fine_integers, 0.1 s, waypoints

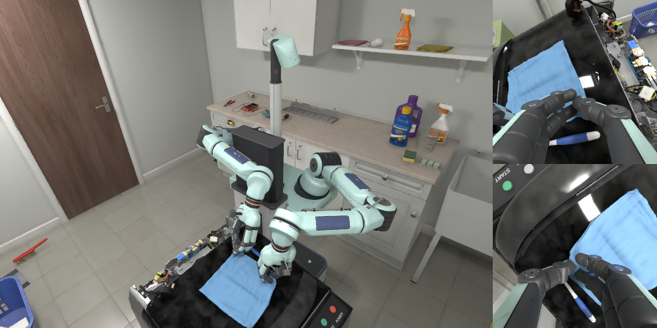R -490 -345 1009, -3 18 -98, -80 59 13, 0, tips 0 -10 177, 15 9 178, -15 9 179. L -499 -186 1038, -51 0 -86, 19 98 -11, 0, tips 0 7 176, 15 -6 178, -15 -6 178. Camera -961 -733 1869, 59 60 -54, 69 -73 -6
-49001,-34458,100902,-13802,27479,2670,0,0,-1000,17730,1517,942,17826,-1517,852,17865,-49945,-18591,103847,-2860,-25940,811,0,0,704,17643,1517,-591,17826,-1517,-576,17790

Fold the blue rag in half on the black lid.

-48998,-34459,100903,-13670,27519,2662,88,0,1575,16386,1517,-1022,16961,-1517,-1075,16921,-49933,-18566,103848,-2770,-25952,741,31,0,807,17634,1517,-521,17801,-1517,-682,17781
